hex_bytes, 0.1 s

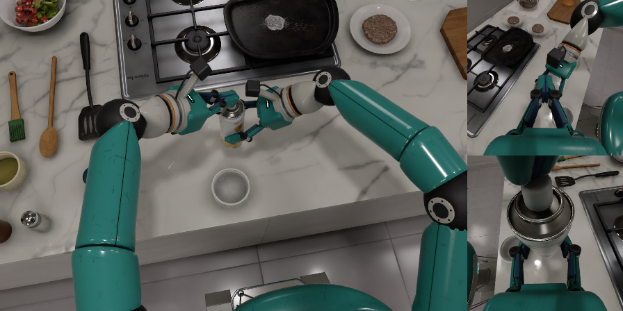R -5 799 370, -79 61 -6, -7 1 100, 51. L -10 676 368, 68 56 48, 57 0 -82, 0. Camera 954, 0 94 35, 100 0 0

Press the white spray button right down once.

8008008008008008009188657FD7A5800800800FEF
